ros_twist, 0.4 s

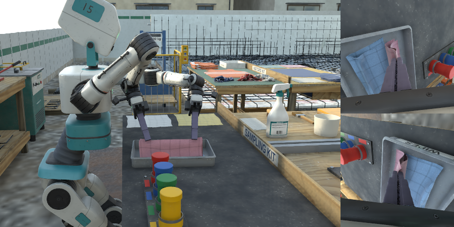R 290 -215 91, 23 -58 -78, 7 81 -58, 2. L 485 -229 92, -13 -57 -81, -7 -81 58, 2. Base. Camera 180 -1650 558, 14 96 -24, 99 -14 0

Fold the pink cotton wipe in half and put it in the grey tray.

right_twist: {linear: {x: 0.004, y: 0.044, z: -0.037}, angular: {x: 0.16, y: 0.00, z: 0.00}}
right_gripper: {position: 0.000}
left_twist: {linear: {x: 0.005, y: 0.043, z: -0.038}, angular: {x: 0.15, y: 0.02, z: 0.00}}
left_gripper: {position: 0.000}
cmd_vel: {linear: {x: 0.000, y: 0.000}, angular: {z: 0.000}}
